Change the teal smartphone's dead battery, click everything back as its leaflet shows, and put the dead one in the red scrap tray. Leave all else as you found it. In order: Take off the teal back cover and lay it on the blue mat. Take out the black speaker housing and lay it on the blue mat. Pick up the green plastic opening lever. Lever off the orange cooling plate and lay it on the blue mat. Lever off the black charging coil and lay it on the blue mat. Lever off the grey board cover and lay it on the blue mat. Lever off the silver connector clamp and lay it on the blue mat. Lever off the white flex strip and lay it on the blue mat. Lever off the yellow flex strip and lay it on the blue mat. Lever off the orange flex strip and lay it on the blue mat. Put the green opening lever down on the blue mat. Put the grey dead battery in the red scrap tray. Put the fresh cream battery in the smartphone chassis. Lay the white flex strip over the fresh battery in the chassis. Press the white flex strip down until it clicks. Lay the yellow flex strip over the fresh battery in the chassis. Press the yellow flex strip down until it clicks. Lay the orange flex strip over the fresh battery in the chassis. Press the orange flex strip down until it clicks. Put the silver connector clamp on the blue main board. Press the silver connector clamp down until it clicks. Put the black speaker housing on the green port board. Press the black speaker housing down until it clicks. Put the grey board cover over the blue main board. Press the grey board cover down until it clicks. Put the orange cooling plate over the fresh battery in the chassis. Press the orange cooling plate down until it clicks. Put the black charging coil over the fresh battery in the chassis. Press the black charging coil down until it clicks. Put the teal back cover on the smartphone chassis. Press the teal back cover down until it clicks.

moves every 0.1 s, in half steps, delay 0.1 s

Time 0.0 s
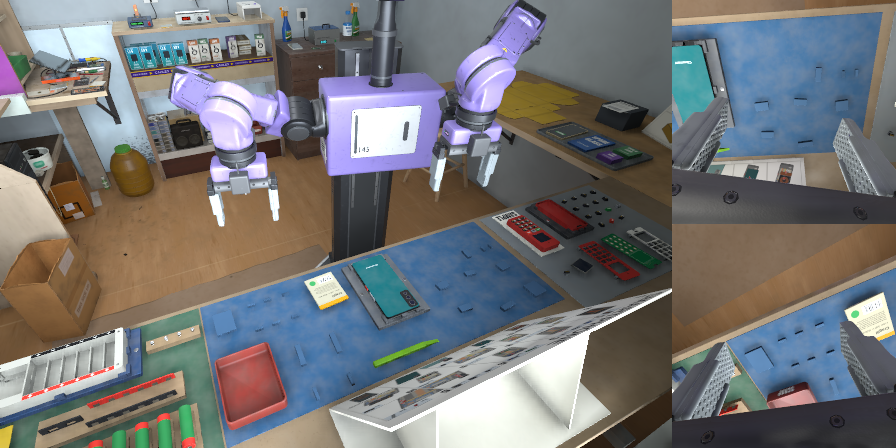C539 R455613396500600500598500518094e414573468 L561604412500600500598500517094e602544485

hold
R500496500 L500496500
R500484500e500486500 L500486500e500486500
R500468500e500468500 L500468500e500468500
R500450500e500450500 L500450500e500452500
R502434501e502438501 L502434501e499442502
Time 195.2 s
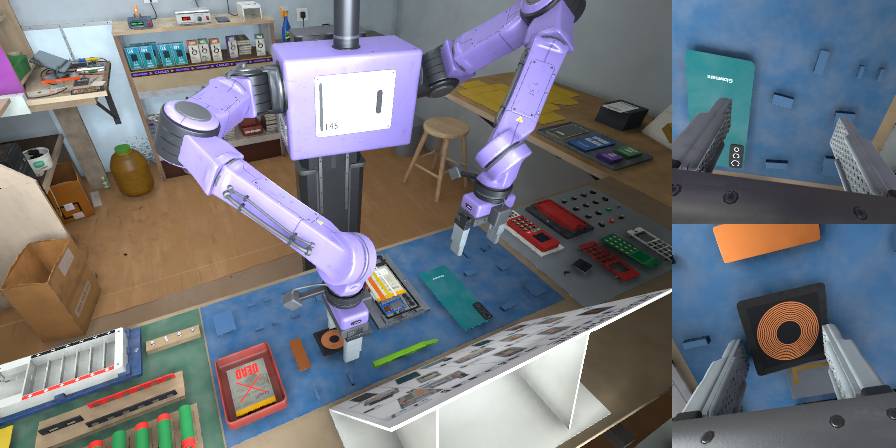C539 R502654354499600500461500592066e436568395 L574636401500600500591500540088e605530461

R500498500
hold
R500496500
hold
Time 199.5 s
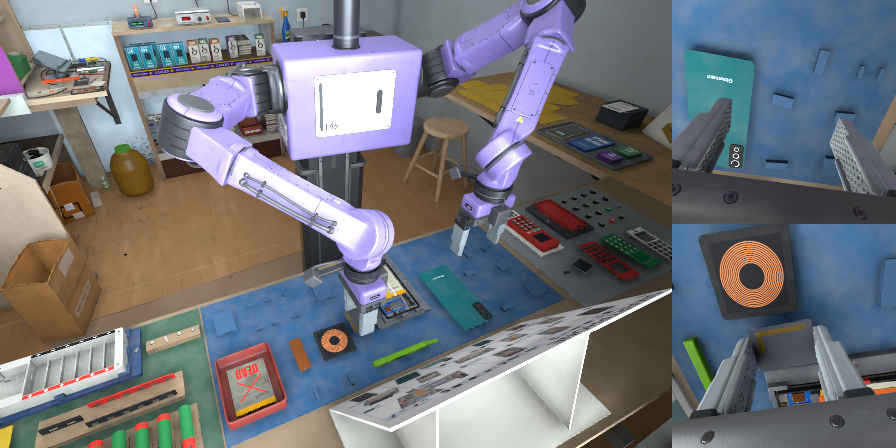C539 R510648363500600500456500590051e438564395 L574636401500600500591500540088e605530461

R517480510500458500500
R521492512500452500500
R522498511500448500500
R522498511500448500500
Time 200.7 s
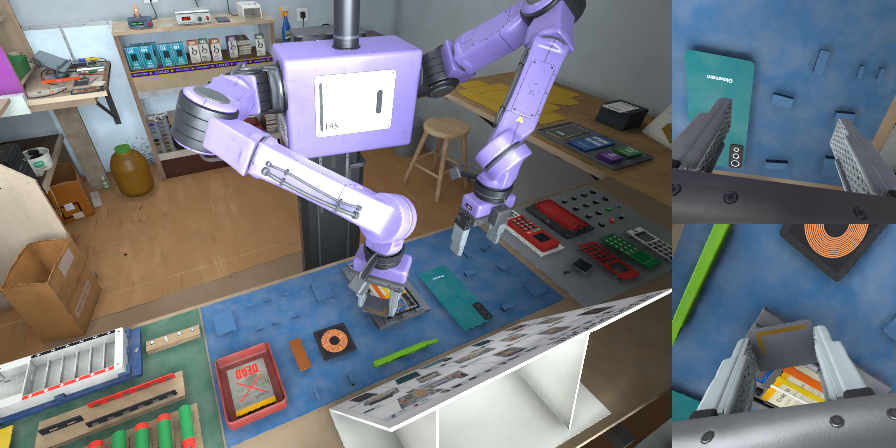C539 R520645368500600500405500530051e445562395 L574636401500600500591500540088e605530461

R521498512500448500500
R523500512500446500500
R523500512500446500500
R523500512500446500500
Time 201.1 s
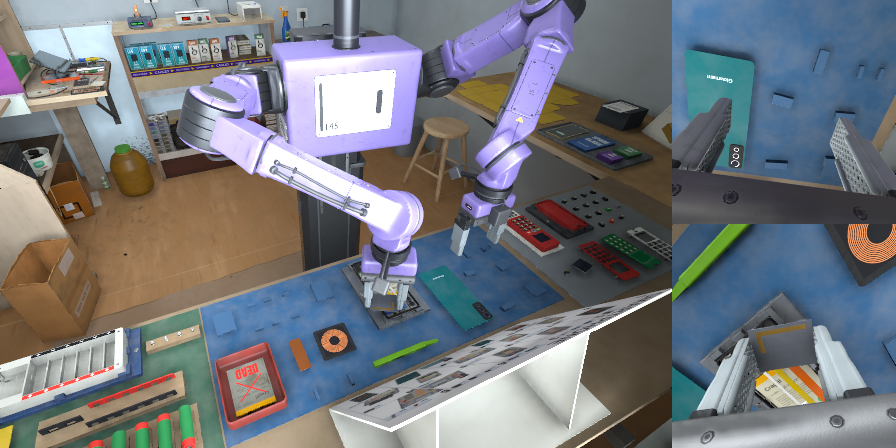C539 R523645370500600500400500505051e447562395 L574636401500600500591500540088e605530461

R522500511500448500500
R521500512500448500500
R519500511500450500500
R517506510500458500500
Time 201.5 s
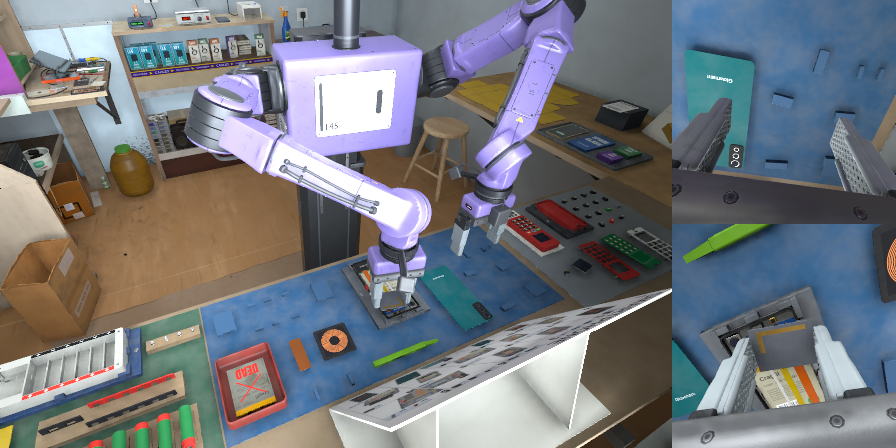C539 R526645372500600500403500477051e451562395 L574636401500600500591500540088e605530461

R514510508500466500500
R509514505
R503514502
R502512501500496500500
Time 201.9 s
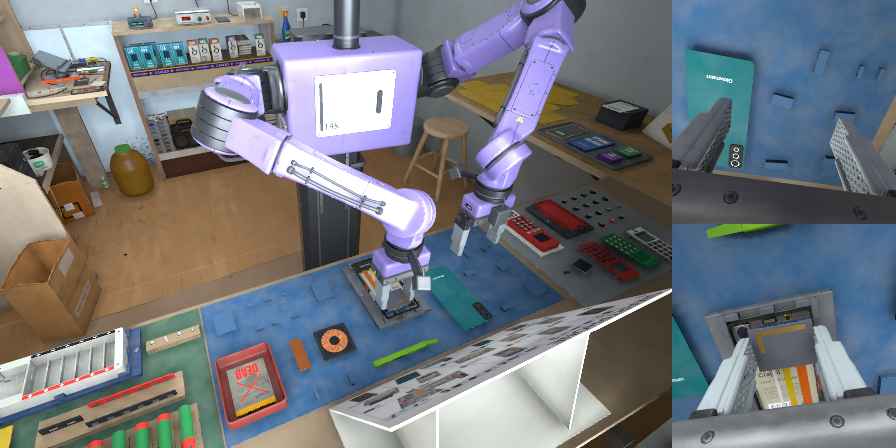C539 R528647373500600500408500460051e453562395 L574636401500600500591500540088e605530461

hold
hold
R500500500
hold
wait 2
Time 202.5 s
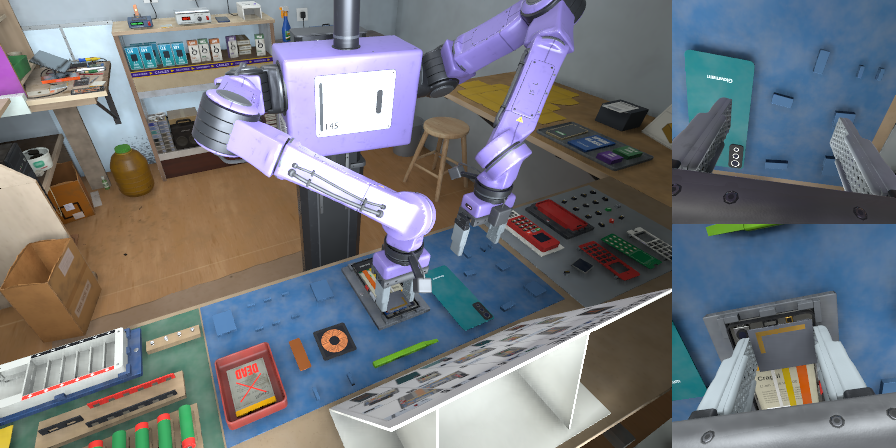C539 R528648373500600500409500459051e453563395 L574636401500600500591500540088e605530461

hold
R500500500
R500504500
R500506500
R499508502
R500508500
R500508500
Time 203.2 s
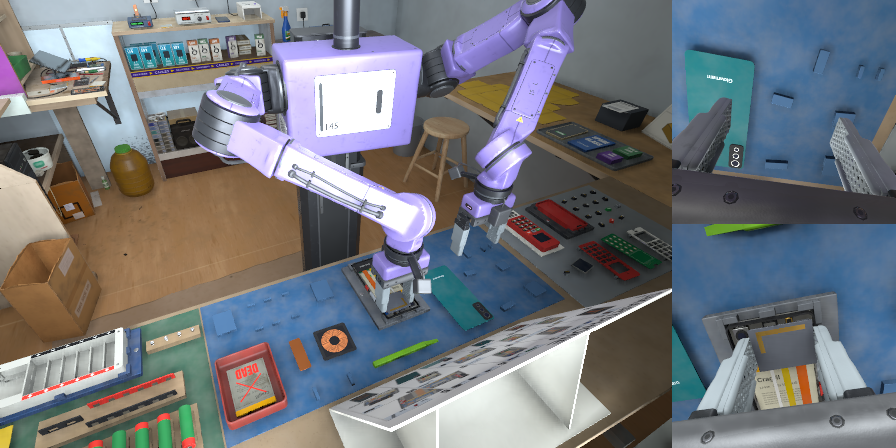C539 R528649373500600500409500459051e453563395 L574636401500600500591500540088e605530461

R500506500500500500510
R500504500500500500506
hold
hold
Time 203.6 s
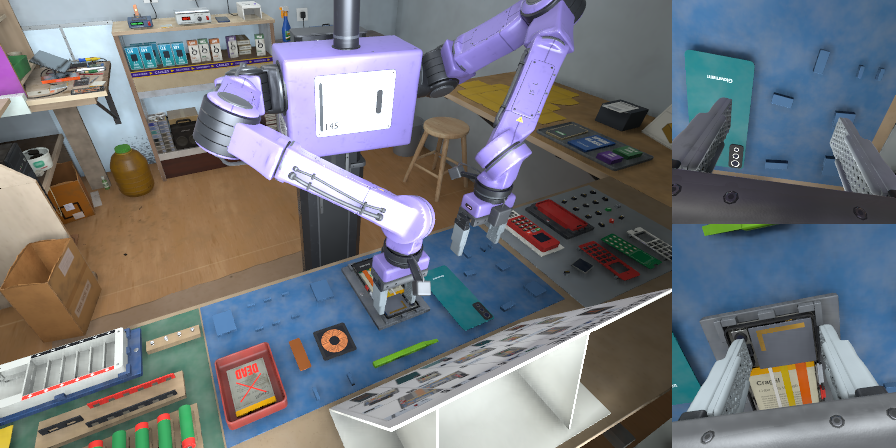C539 R528650373500600500409500459057e454564395 L574636401500600500591500540088e605530461

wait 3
R499498502
R499496502
R500492500
R500492500500500500492
hold
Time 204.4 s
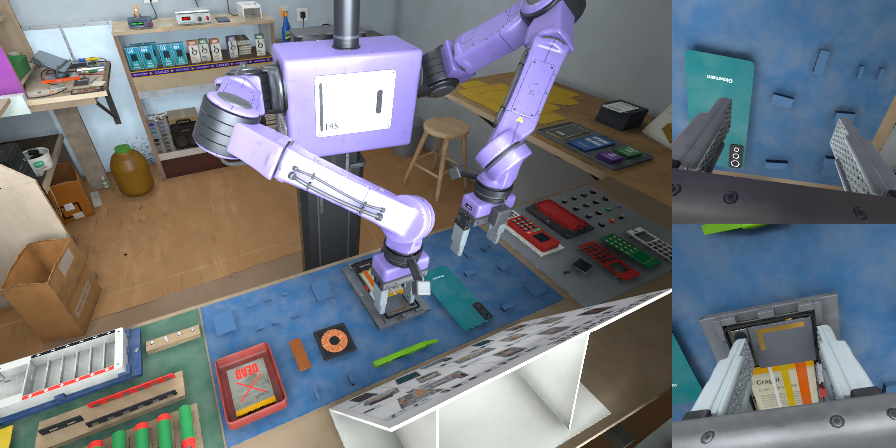C539 R528649373500600500409500459057e453564395 L574636401500600500591500540088e605530461

R500496500500500500478
hold
R501500498500500500490
R501504498
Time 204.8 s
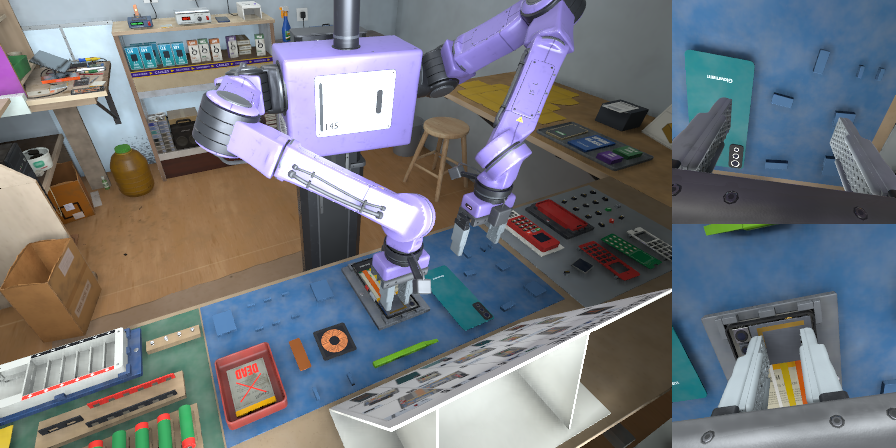C539 R528649373500600500409500459020e453563395 L574636401500600500591500540088e605530461

R501508498
R500512500
R500514500
R500514500
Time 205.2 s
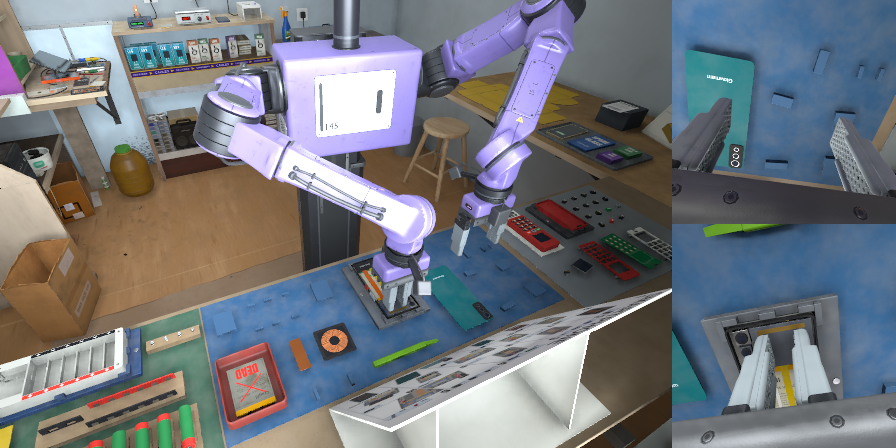C539 R528650373500600500409500459020e454564395 L574636401500600500591500540088e605530461

R500516500
R500518500
R498520499
hold
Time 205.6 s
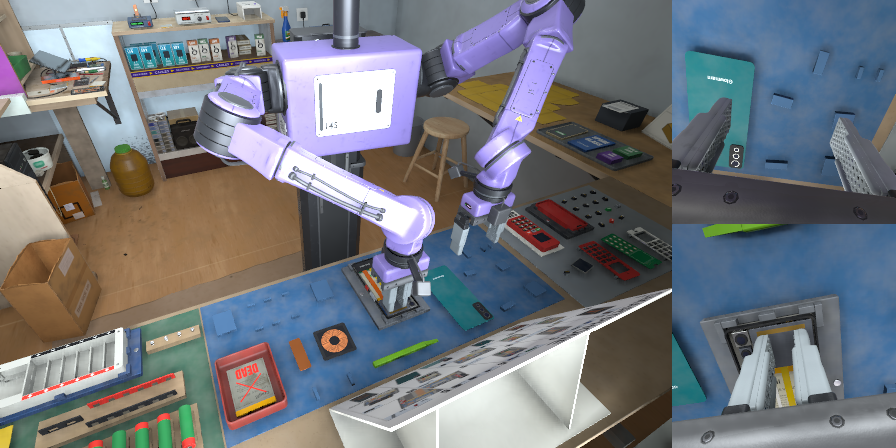C539 R528650373500600500409500460020e454564395 L574635402500600500591500540088e605530461

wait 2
R498514499
R498510499
R497498498
R489484496500500500503
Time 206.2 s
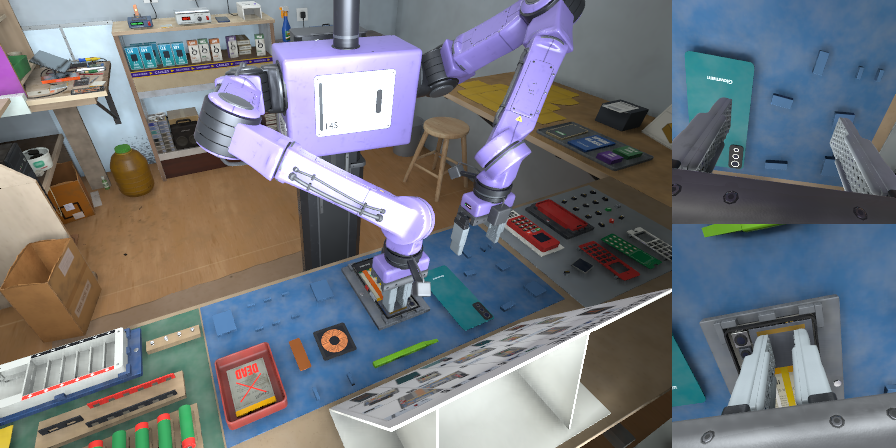C539 R528650373500600500409500459020e454564395 L574636402500600500591500540088e605530461

R470472484500500500503
R448466474
R421472457
R401486448500500500504
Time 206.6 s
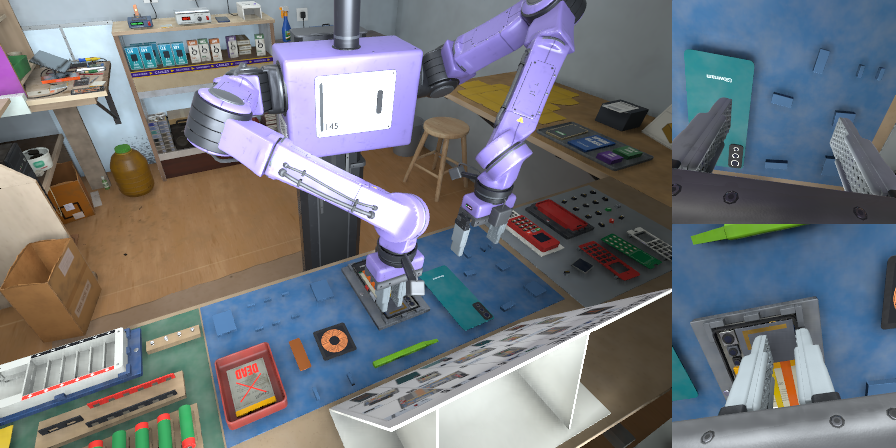C539 R524647370500600500409500459023e450562395 L574636401500600500591500540088e605530461

R385494439
R380500436500500500503
R377502434
R378500435
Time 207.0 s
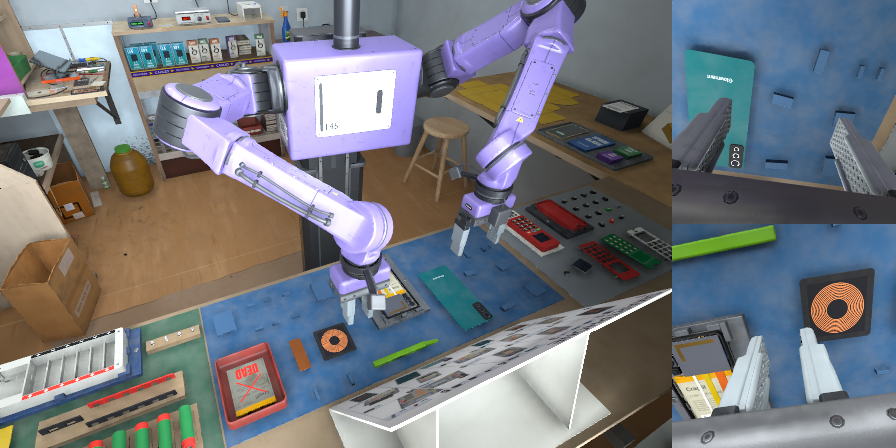C539 R507645361500600500409500459030e438561396 L574636401500600500591500540088e605530461

R380500436
R389500441502500501503
R408502452
R431502464
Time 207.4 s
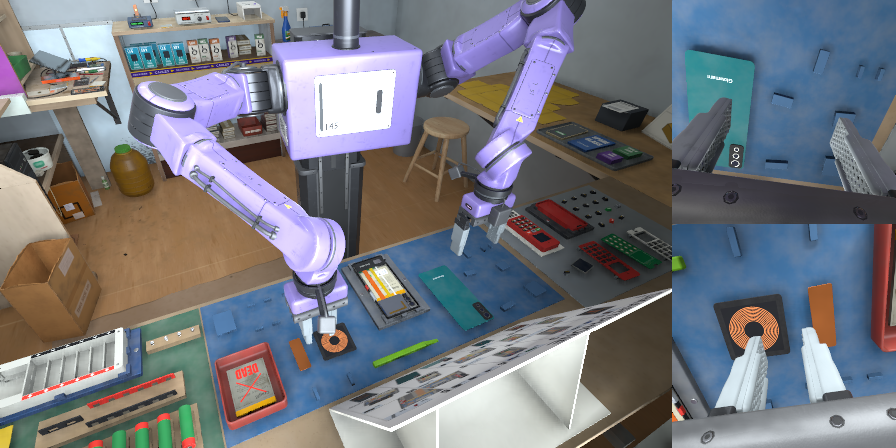C539 R487645350500600500409500459033e425561399 L574636401500600500591500540088e605530461

R458500480
R478500489
hold
hold
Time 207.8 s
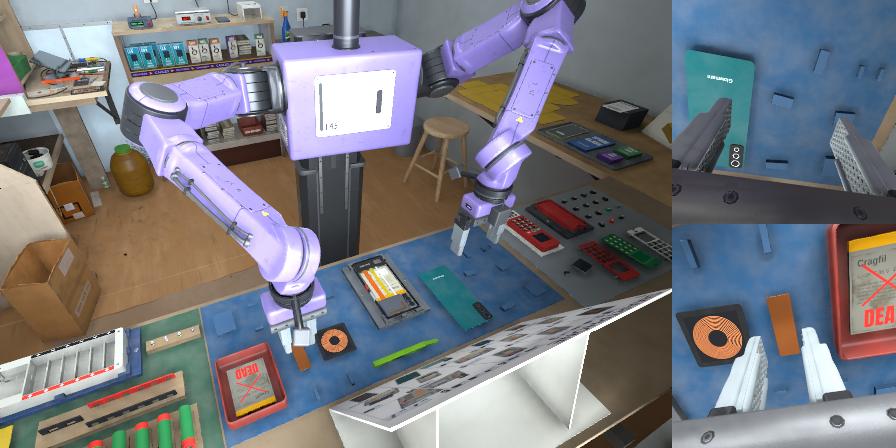C539 R482646347500600500409500459033e423562399 L574636401500600500591500540088e605530461

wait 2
R501508498
R503516499498498499500
R504530498
R502538497
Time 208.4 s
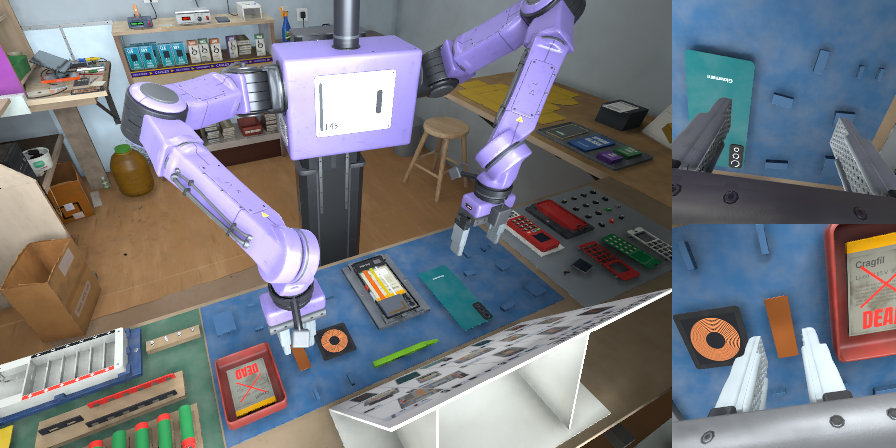C539 R482646347500600500409500459033e423562399 L574636402500600500591500540088e605530461

R502538497
R501532498
R500524500
R500514500
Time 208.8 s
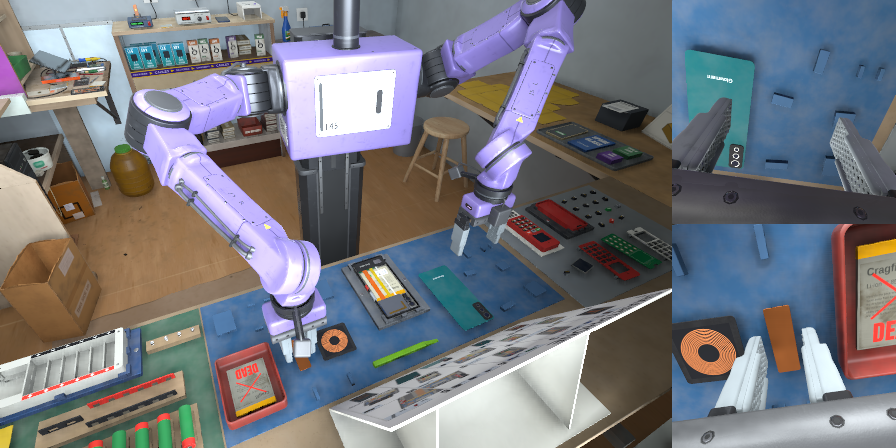C539 R482652347500600500409500459033e424565398 L574636401500600500591500540088e605530461

hold
hold
R500502500
R500500500500500500484
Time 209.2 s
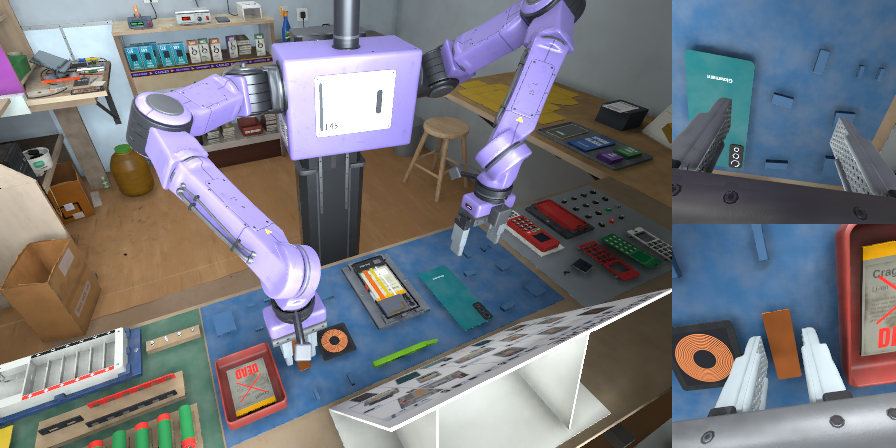C539 R482654347500600500409500459033e424566398 L574636401500600500591500540088e605530461

hold
hold
R500500500
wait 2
R500496500
R500490500
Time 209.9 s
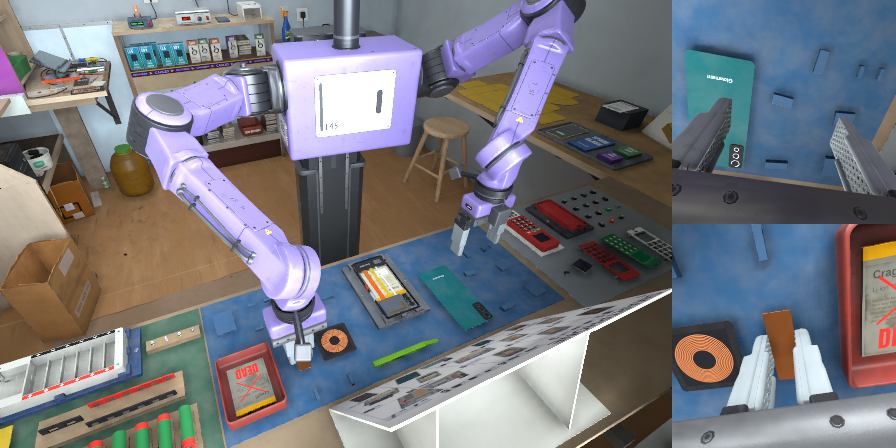C539 R482654347500600500409500459021e424566398 L574636401500600500591500540088e605530461

R501476503
R504462505500502500500
R511456513500510500500
R519456523502522501500
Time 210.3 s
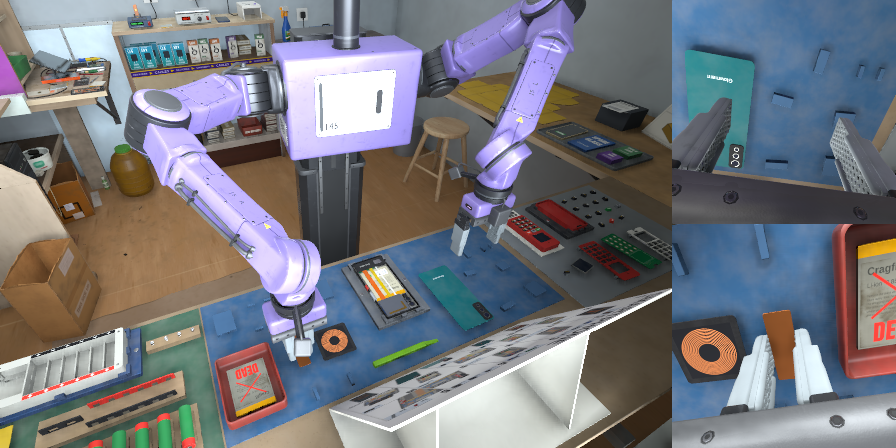C539 R482650347501600500409500459021e424564399 L574636401500600500591500540088e605530461

R527470537502534501500
R537482548502544501500
R542492555500548500500
R543496556500552500500
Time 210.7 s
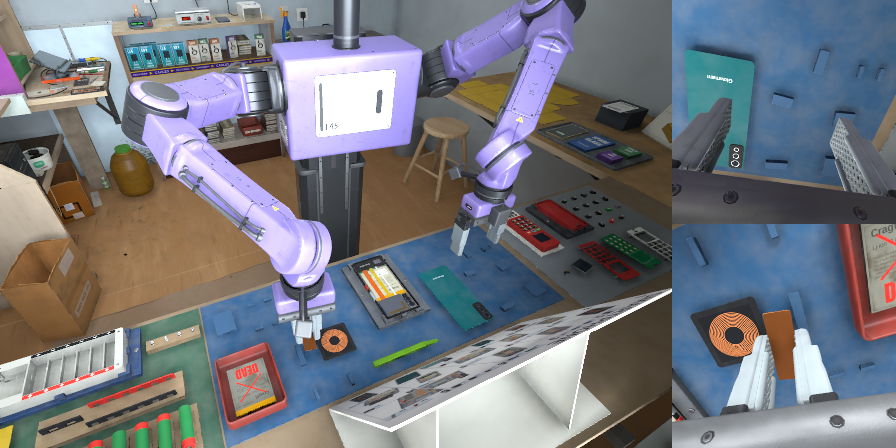C539 R487646353500600500402500479021e423561399 L574636401500600500591500540088e605530461

R544498559500552500500
R544500559500552500500
R544500559500552500500
R545500557500552500500
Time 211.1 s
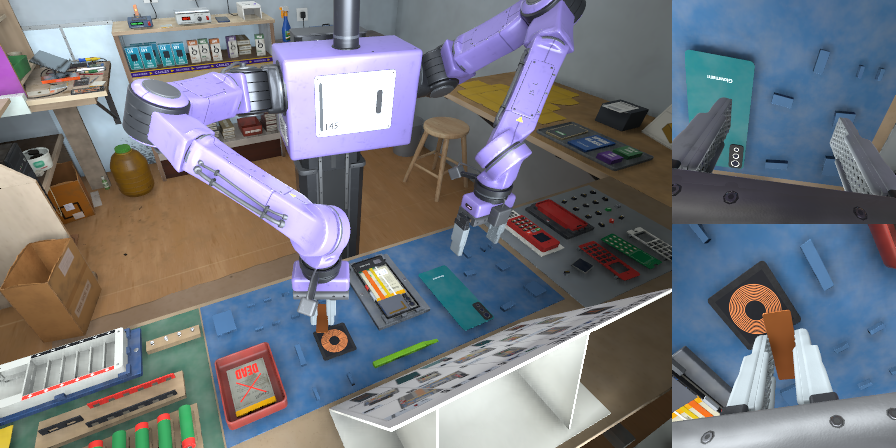C539 R493645361500600500400500503021e424560399 L574636401500600500591500540088e605530461

R545500557500554500500
R544500559500554500500
R544498559500554500500
R544498559501552498500
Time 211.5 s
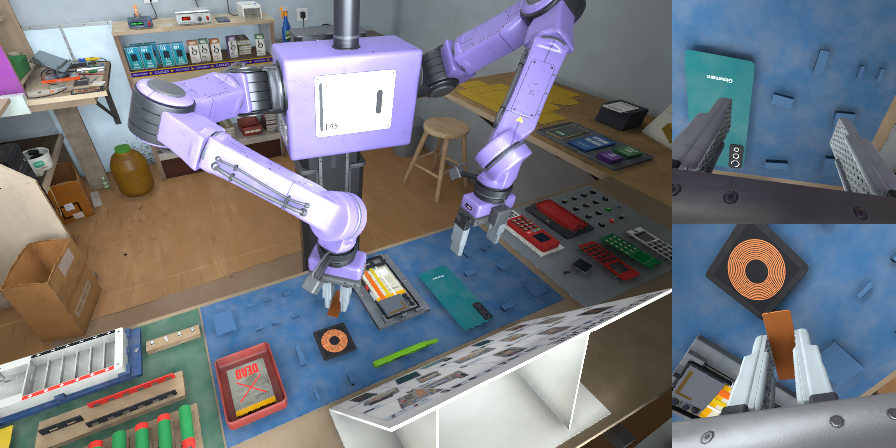C539 R501645371500600499406500535021e427560398 L574636401500600500591500540088e605530461

R544498559501552498500
R545500557501552498500
R544500559502552501500
R544500559502554501500
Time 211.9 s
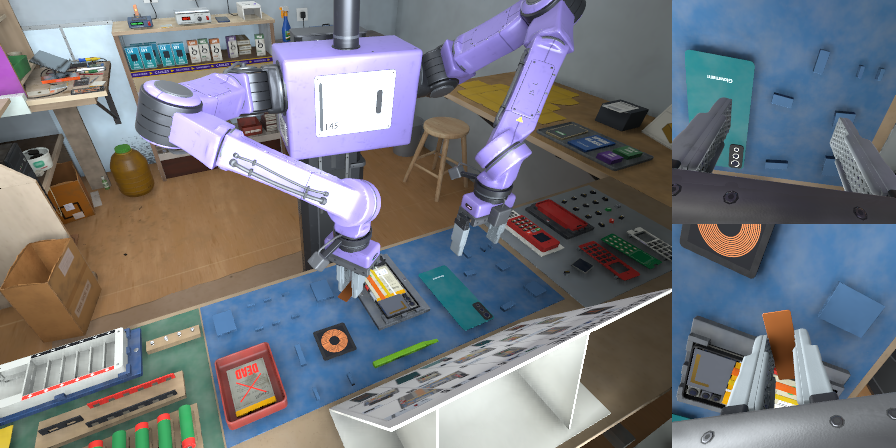C539 R507645379500600499418501557021e430560398 L574636401500600500591500540088e605530461

R546500560502554501500
R545498557500554500500
R545500557500552500500
R542500555501550498500
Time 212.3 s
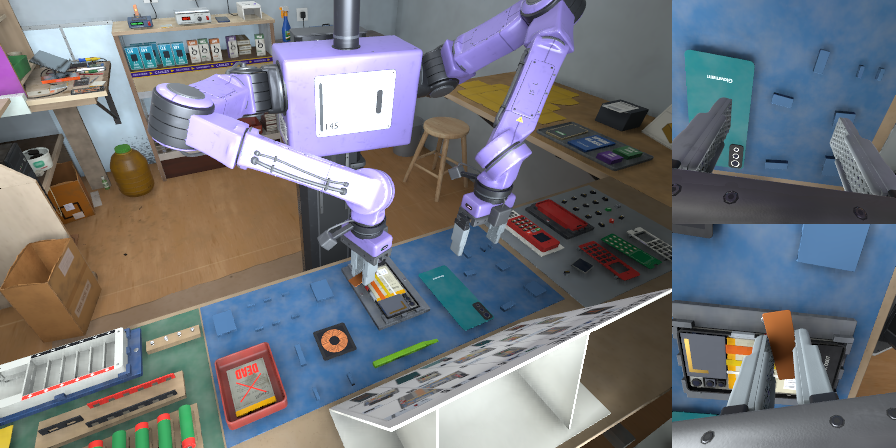C539 R514645388500600500437500578021e435561396 L574636401500600500591500540088e605530461

R535506547501542498500
R527512537501532498500
R518514525500520500500
R511514513500512500500
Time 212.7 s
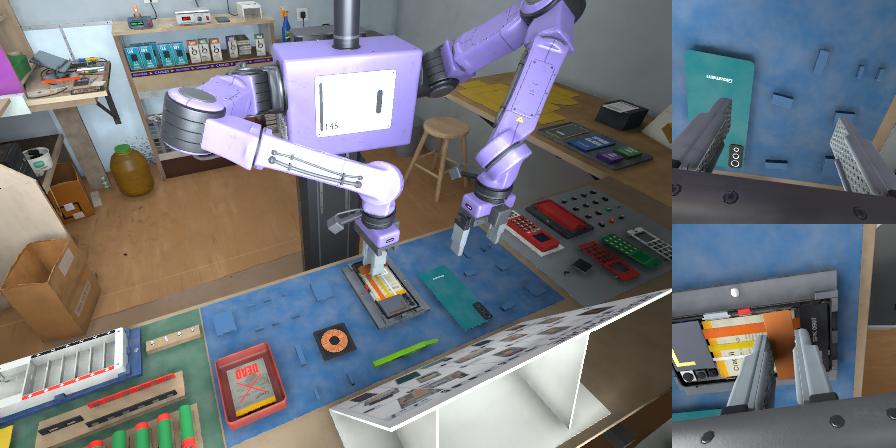C539 R520647395500600500457500590021e441563395 L574636402500600500591500540088e605530461

hold
R502506501
hold
hold
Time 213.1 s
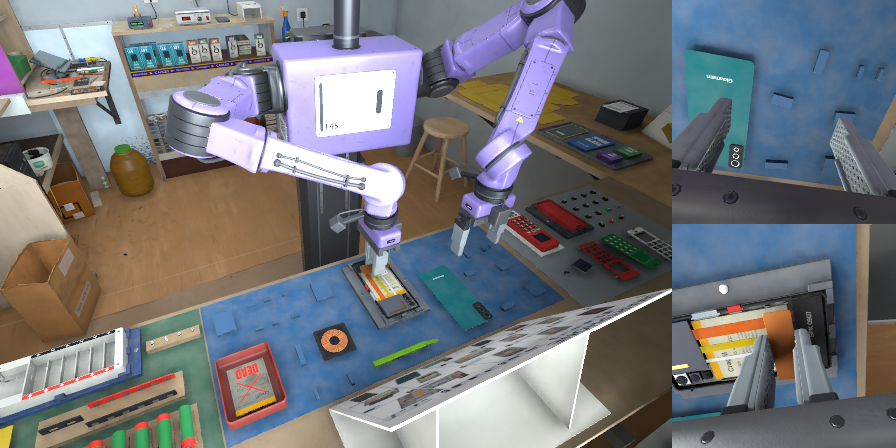C539 R520648396500600500459500591021e441563395 L574636401500600500591500540088e605530461

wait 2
R500502500
R500504500
R500508500
R500508500
R500510500
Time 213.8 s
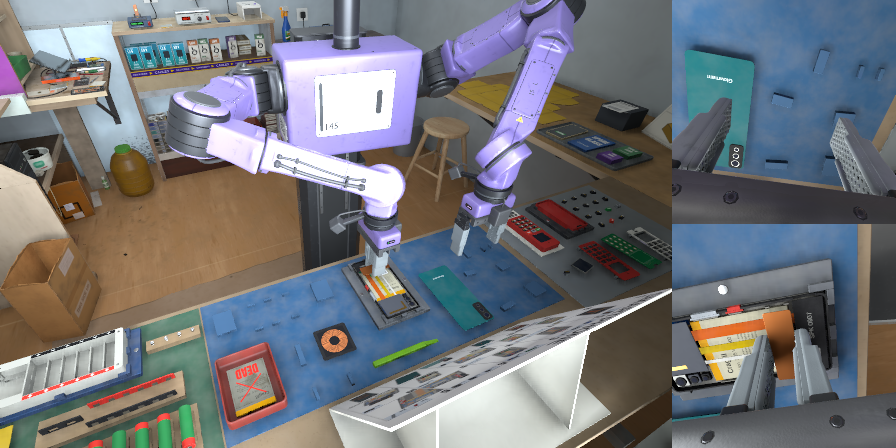C539 R520648396500600500459500591021e442564395 L574636401500600500591500540088e605530461

R500508500
R499506502500498500510
R499504502500498500506
hold
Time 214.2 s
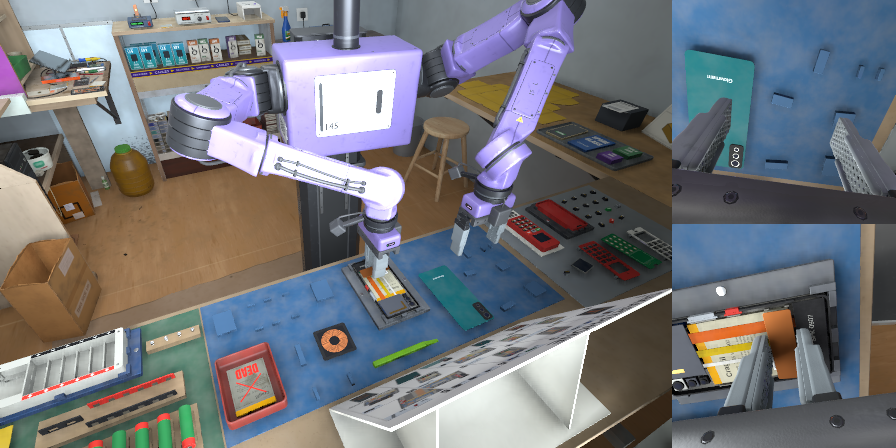C539 R520650396500600500459500591031e442564395 L574636401500600500591500540088e605530461

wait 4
R500498500
R500496500
R500494500
R500492500500500500494
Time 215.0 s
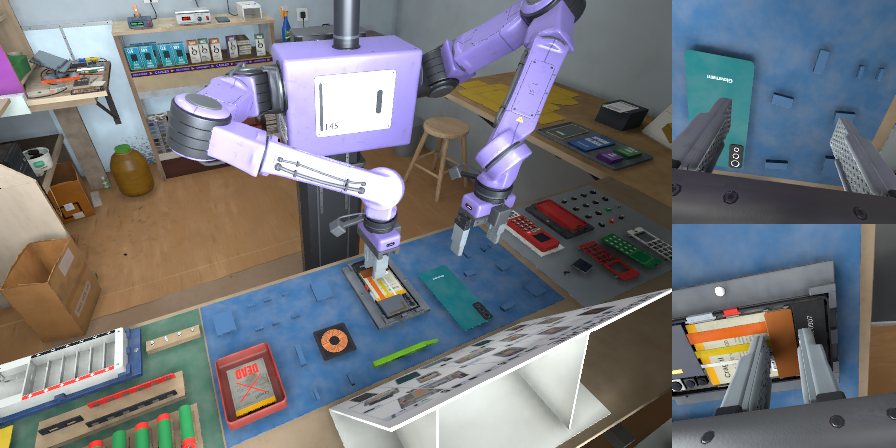C539 R520650396500600500458500591027e442564395 L574636401500600500591500540088e605530461

hold
R500496500500502500488
hold
R500500500500502500492
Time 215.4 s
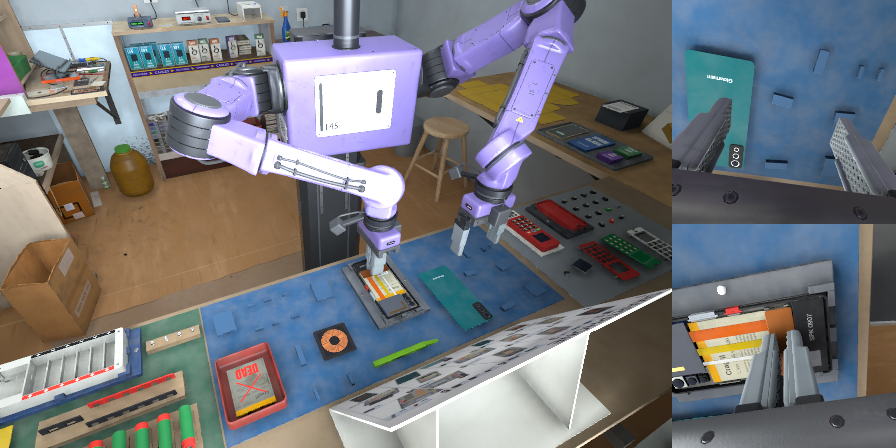C539 R520649396500600500458500591008e442564395 L574636401500600500591500540088e605530461

R500504500
R500506500
R500510500
R500512500
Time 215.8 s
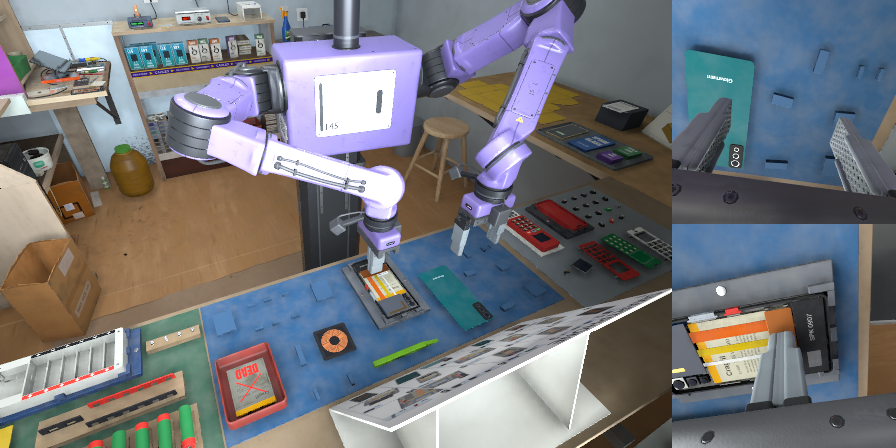C539 R520650396500600500459500591000e442564395 L574636401500600500591500540088e605530461

R500512500
R500512500
R500514500
hold
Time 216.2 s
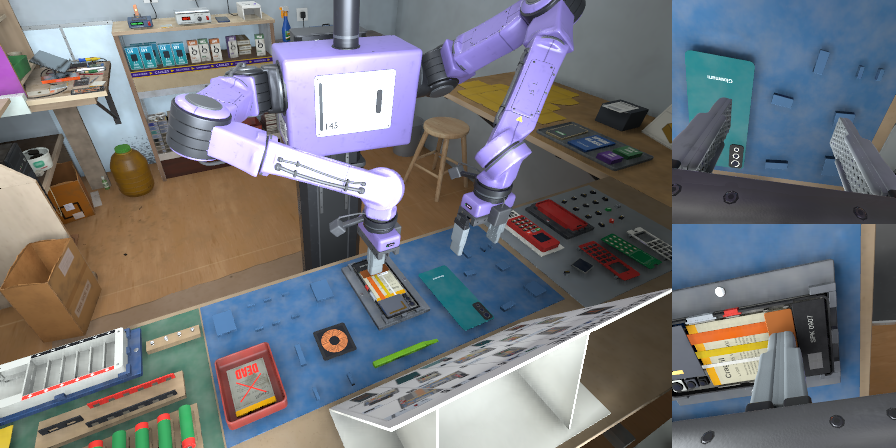C539 R520650396500600500459500591000e442565395 L574635402500600500591500540088e605530461

R499514502
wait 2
R499510502
R498504499500500500510
R496492495500500500506
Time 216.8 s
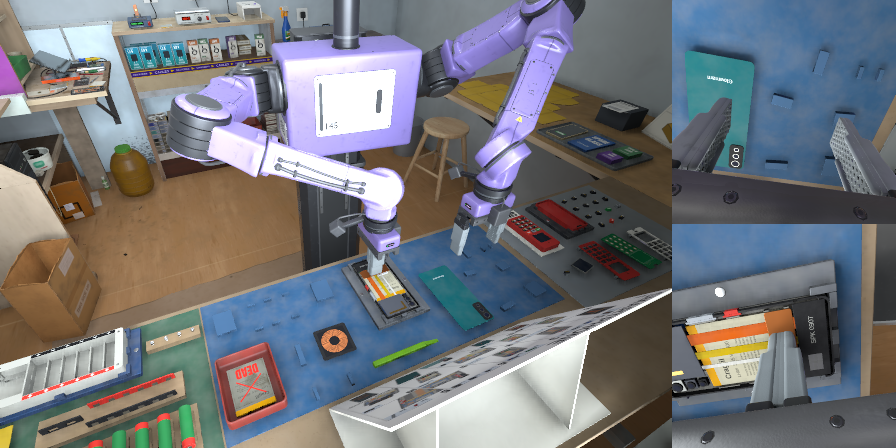C539 R520650396500600500459500591000e442565395 L574636402500600500591500540088e605530461

R492478486500500500511
R479470462
R465468433500500500528
R450478405500502500500
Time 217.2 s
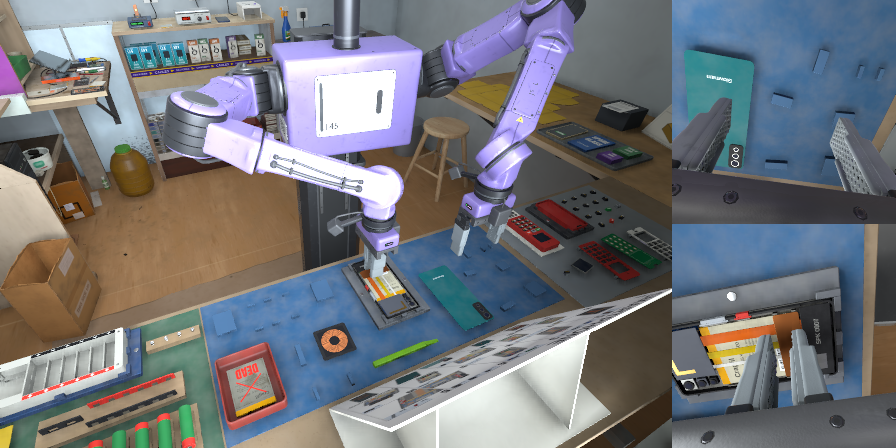C539 R518647392500600499459501591035e439563396 L574636402500600500591500540088e605530461

R439490384500502500518
R433496374500504500500
R430500367500504500517
R431500370
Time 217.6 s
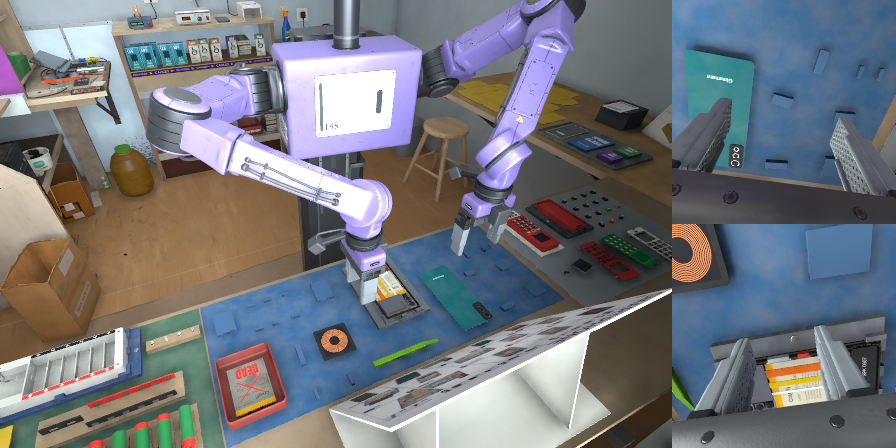C539 R510646376500600500460500592068e434563396 L574636401500600500591500540088e605530461

R435500378499502502507
R445500400499502502500
R461500425
R477500456
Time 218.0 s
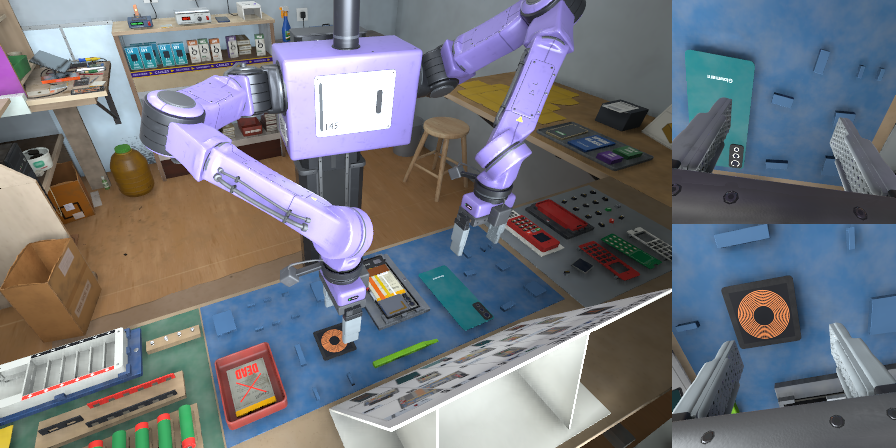C539 R499646356500600500462500592077e431564397 L574636401500600500591500540088e605530461

hold
R495500492
hold
hold
